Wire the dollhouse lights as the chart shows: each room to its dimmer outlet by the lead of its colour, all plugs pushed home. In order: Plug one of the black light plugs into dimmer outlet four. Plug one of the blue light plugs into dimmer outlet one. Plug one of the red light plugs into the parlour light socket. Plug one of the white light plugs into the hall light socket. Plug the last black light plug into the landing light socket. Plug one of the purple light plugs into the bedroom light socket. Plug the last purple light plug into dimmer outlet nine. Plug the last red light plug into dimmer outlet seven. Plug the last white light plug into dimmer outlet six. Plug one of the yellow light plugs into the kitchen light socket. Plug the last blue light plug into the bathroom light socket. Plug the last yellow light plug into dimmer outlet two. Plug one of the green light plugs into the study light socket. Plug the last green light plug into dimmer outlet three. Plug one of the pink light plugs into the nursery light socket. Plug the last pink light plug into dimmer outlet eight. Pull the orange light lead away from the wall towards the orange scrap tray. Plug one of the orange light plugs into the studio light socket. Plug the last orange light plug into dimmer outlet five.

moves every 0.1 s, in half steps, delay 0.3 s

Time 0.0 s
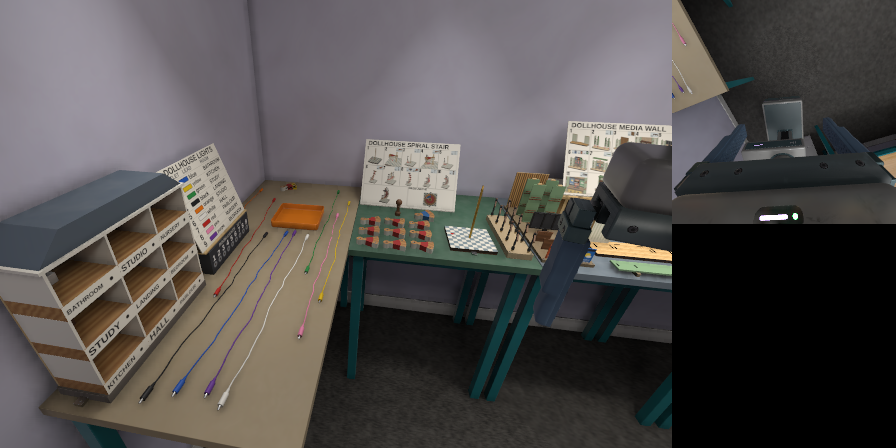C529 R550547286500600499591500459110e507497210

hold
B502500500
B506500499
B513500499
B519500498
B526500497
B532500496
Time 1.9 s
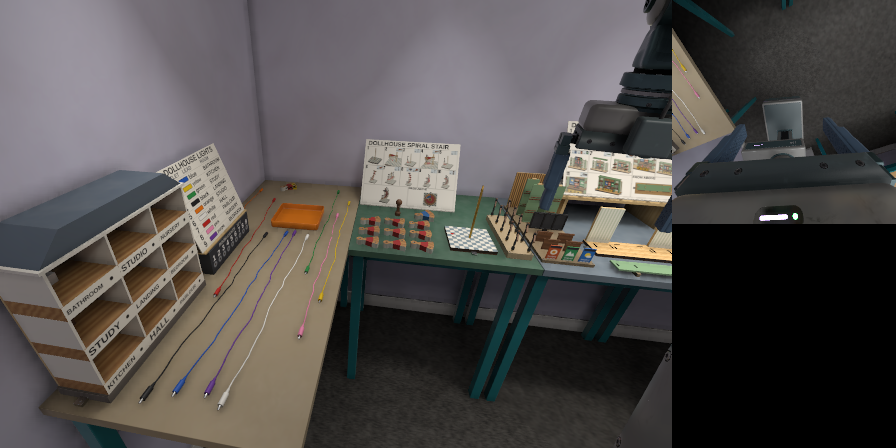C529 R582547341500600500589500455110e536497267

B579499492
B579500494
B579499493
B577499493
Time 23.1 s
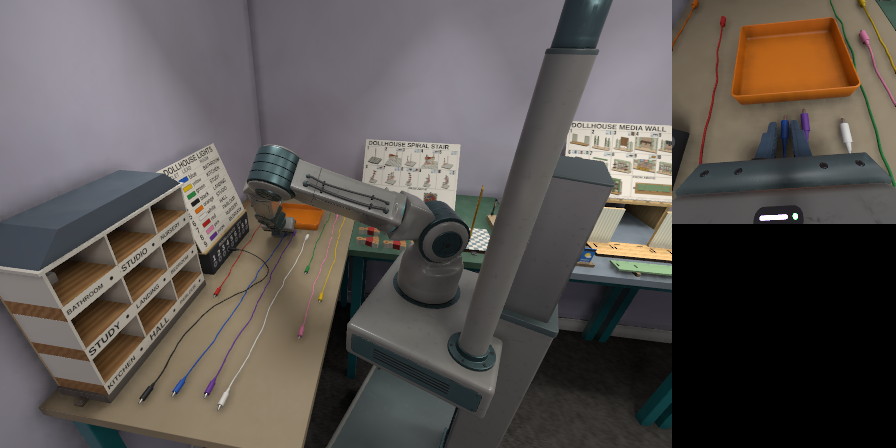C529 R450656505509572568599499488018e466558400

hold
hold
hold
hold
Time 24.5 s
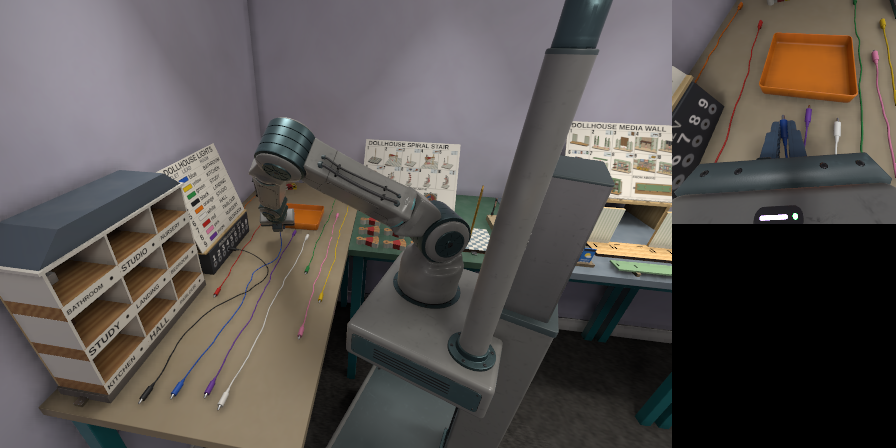C529 R446643491487572568598499520010e475540391

R460500402500444500500e524476469
R460500402500444500500e524478477
R460500402498442500500e522478486
R460502404498442500500e519482492
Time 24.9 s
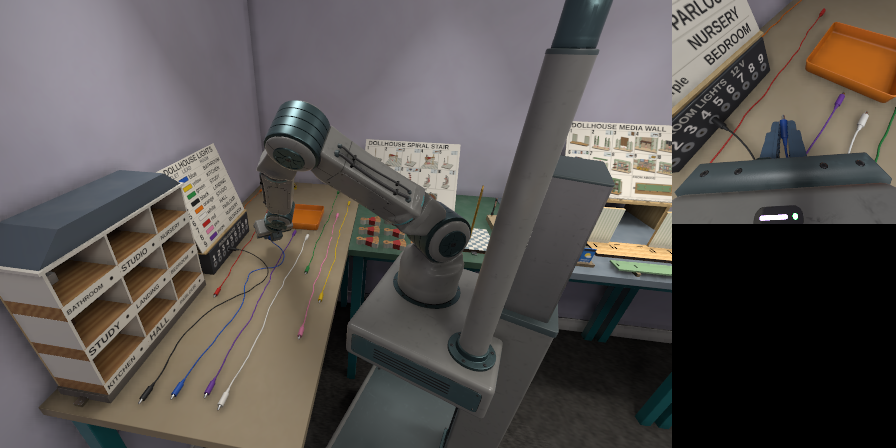C529 R438643472461572557582499557010e481534384

R456508413498442500500
R451518426500444500500
R441530449500444500500
R438540467500448500500
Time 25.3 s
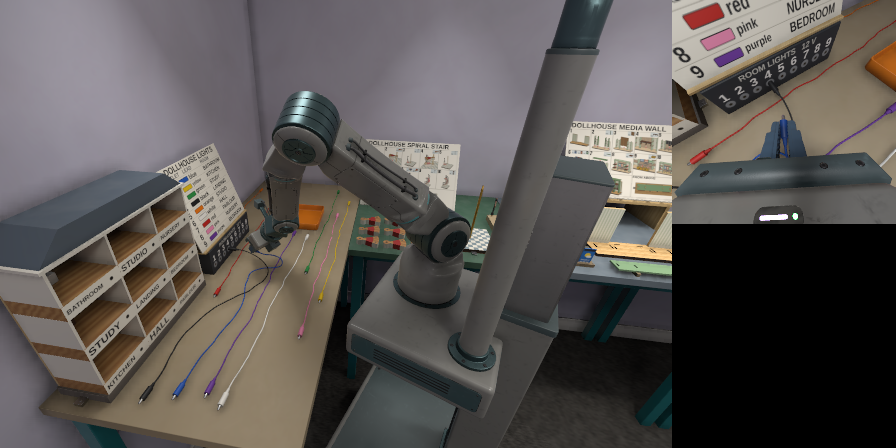C529 R430643452442573537554500584010e484531382

R448536484498460500500e465536538
R464524493498474500500e474530525
R483512495500486500500e486516513
hold
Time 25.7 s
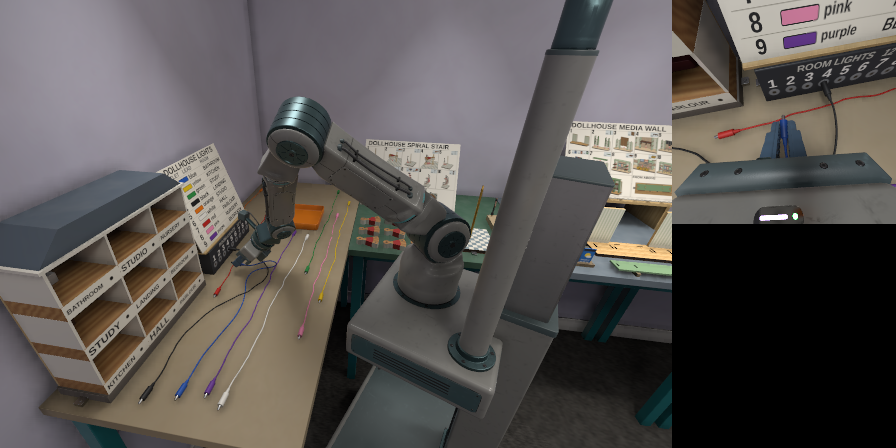C529 R418650444433573515521500598010e479536389

R500500502
hold
hold
hold
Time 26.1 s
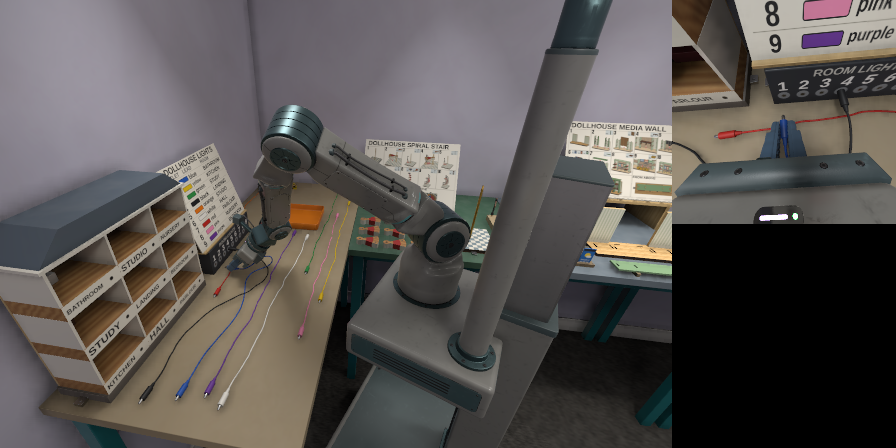C529 R416652443432573510515500599010e477538390

hold
hold
hold
hold
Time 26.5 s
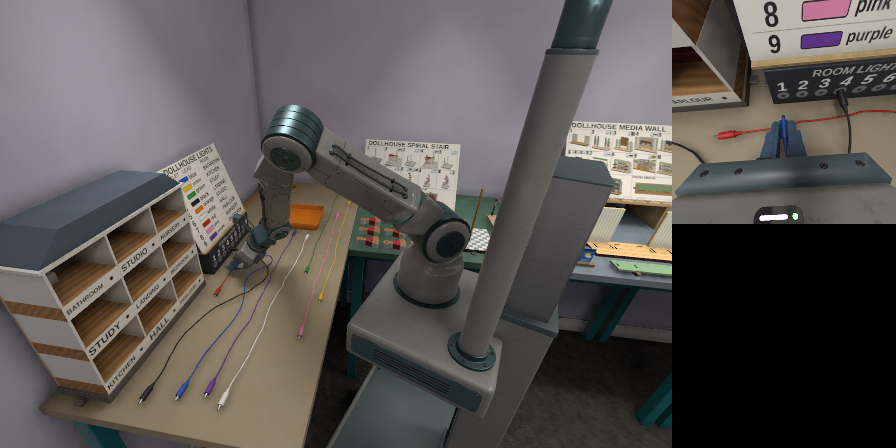C529 R416652444432573510515500599010e477538390

hold
hold
R493498504
R485496505
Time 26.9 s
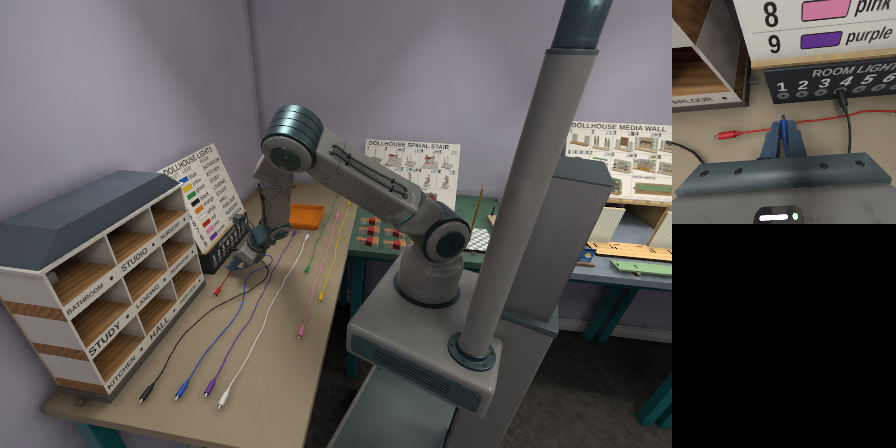C529 R416652444432573511515500599010e477538390

R475494507
R471494508500500498500
R471496506
R474498505
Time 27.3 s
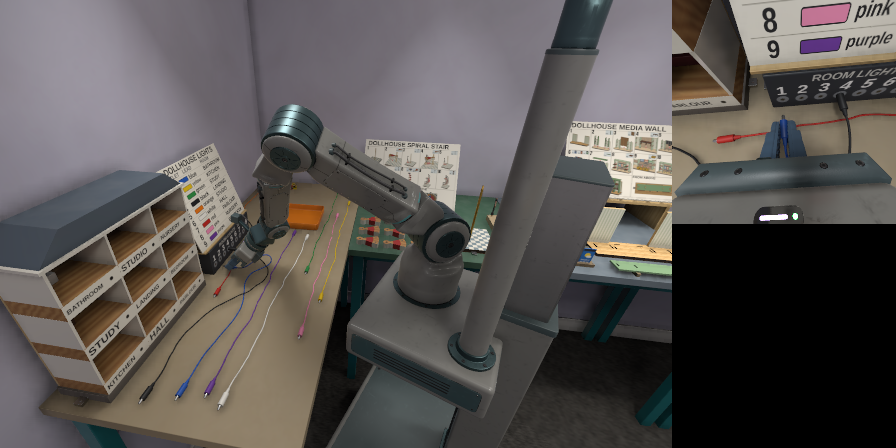C529 R413651444432573511515500599010e477538392

R478498504
R482500504
R480500504
R476500505
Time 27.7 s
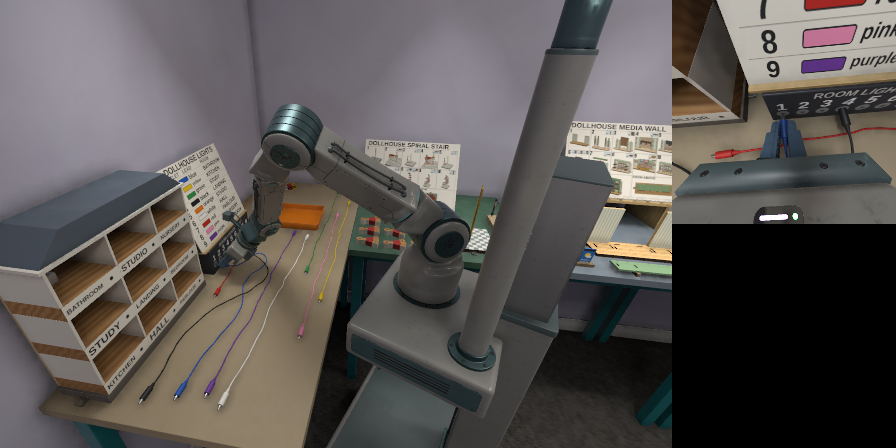C529 R408651445433573510515500599010e476538394

R474500505
R473500505
R473500505
hold
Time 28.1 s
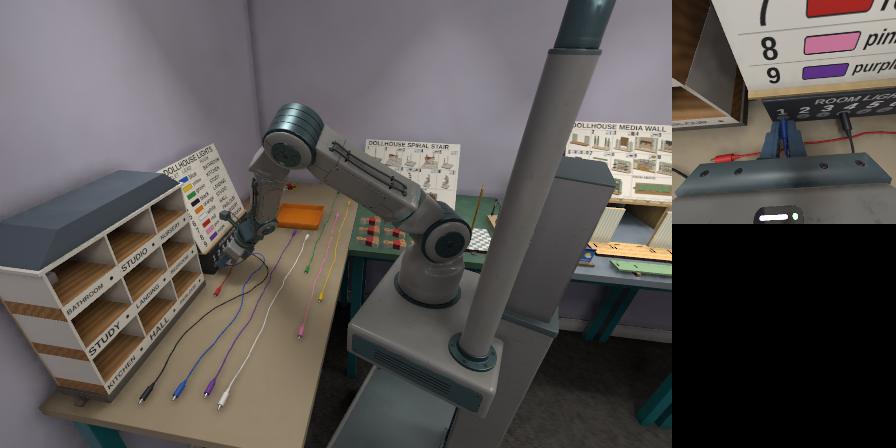C529 R407650446434575510515500599010e476538395

hold
R492500502e495510485
R500500500
R502498500
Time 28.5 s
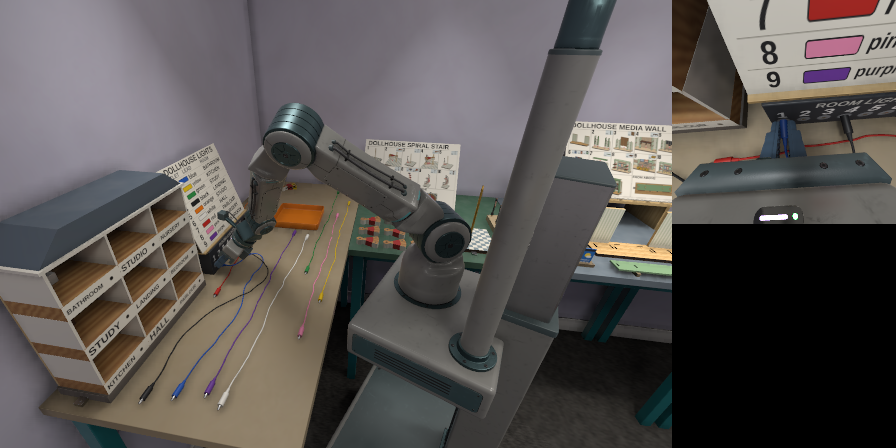C529 R406651446434575510515500599010e476538396

R502498502500500502510
R502498502500500502509
hold
hold
